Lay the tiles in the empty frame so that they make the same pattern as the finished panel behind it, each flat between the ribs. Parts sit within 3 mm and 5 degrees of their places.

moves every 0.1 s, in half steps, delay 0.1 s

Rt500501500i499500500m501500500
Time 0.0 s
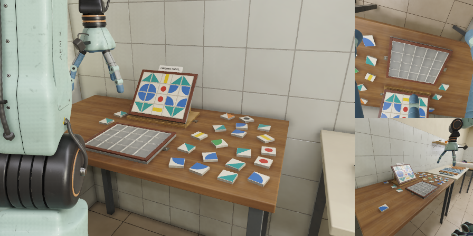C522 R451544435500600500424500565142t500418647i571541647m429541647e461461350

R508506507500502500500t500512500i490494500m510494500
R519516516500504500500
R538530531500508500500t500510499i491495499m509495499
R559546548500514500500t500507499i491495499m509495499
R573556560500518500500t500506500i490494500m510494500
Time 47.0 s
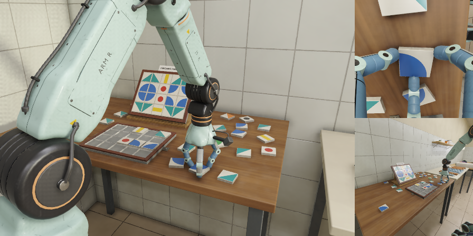C522 R521611433499600500409499460051t500469646i533520646m474515646e487482389

R498490501
R494472505
R467456522501498502500i493495499m506497499
R436450541502496499500
R414466555502492499500
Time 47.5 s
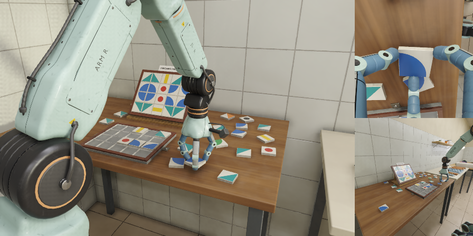C522 R516605437499600501409499459051t500468646i533519646m473515646e484479387

R401486562500492500500
R398498564498492501500
R398500564500492500500
R396500565501492502500
R396500565501492502500
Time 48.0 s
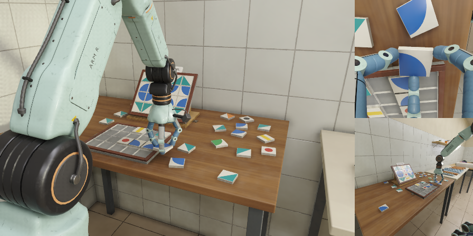C522 R489602454500600500412500452051t500468646i533519646m474515647e473478392

R396500568501492502500
R398500564500492500500
R398500564500492500500
R396500565501490502500
R402500563501492502500
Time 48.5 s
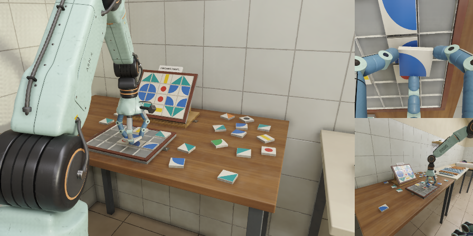C522 R460602472500600500416500445051t500468646i533519646m474515647e462483402

R410500557500494500500
R434502542500494500500
R462502523501496502500
R483500510
R494500505
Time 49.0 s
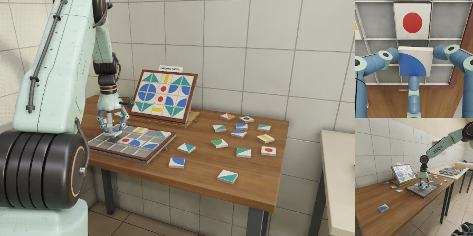C522 R442602483500600500419500441051t500468646i533519646m474515647e453491411

hold
R500500500
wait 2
R504508502500496500500
R507516502500492500500
R506522501500494500500
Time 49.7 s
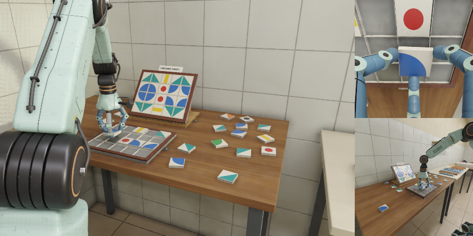C522 R442603484500600500420500440051t500468646i533519646m474515647e453491412

R503526500500496500500
R500520500
R500510500
R502504499
hold
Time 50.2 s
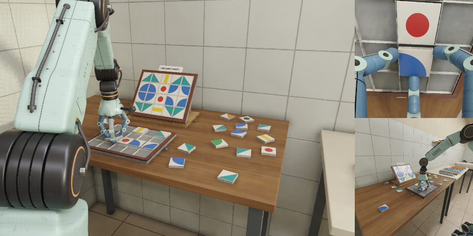C522 R443608484500600500422500437051t500468646i533519646m474515647e453494414

R500500500i493494499m506498498
hold
Rt500504499i495496499m505498499
Rt500501500i498499500m501499500
Rt500499500i500501499m498500500
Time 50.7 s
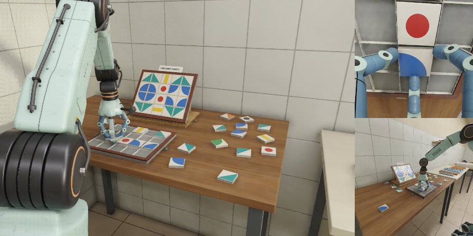C522 R443608484500600500422500437051t500468647i533518647m474516647e453494414

Rt500497500i502502500m497501500
Rt500495500i504503500m495502500
Rt500492500i506503500m492505500
hold
Ri505502500
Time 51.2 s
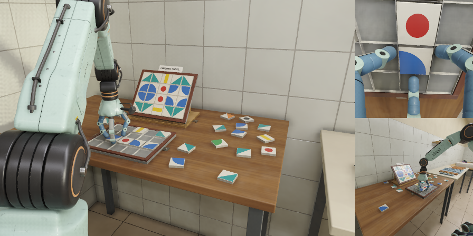C522 R443608484500600500422500437061t500462647i536521647m468518647e453494414

hold
Ri502501500
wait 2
R506484498500502500500
R519468496500508500500
R560468487500522500500i497498500
